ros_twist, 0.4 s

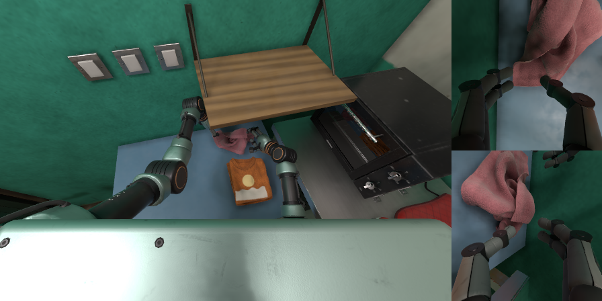R 569 -130 116, 75 39 -53, 47 25 85, 34, tips 0 -26 146, 12 25 147, -12 25 147. L 637 51 82, 19 -34 -92, -97 -24 -11, 41, tips 0 29 145, 12 -29 147, -12 -28 147. Base. Head 0 60. Camera 120 -1 755, 50 0 -87, 0 -100 0

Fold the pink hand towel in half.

right_twist: {linear: {x: 0.013, y: -0.021, z: -0.010}, angular: {x: 0.01, y: -0.02, z: 0.26}}
right_gripper: {position: 0.019}
right_thumb: {thumb_x: 0.000, thumb_y: 0.032, thumb_z: -0.010}
right_index: {index_x: 0.000, index_y: -0.025, index_z: -0.007}
right_middle: {middle_x: 0.000, middle_y: -0.025, middle_z: -0.007}
left_twist: {linear: {x: 0.006, y: 0.001, z: -0.022}, angular: {x: 0.02, y: 0.03, z: 0.00}}
left_gripper: {position: 0.041}
left_thumb: {thumb_x: 0.000, thumb_y: 0.000, thumb_z: 0.000}
left_index: {index_x: 0.000, index_y: 0.000, index_z: 0.000}
left_middle: {middle_x: 0.000, middle_y: 0.000, middle_z: 0.000}
cmd_vel: {linear: {x: 0.000, y: 0.000}, angular: {z: 0.000}}
head: {pan: 0.00, tilt: 0.00}
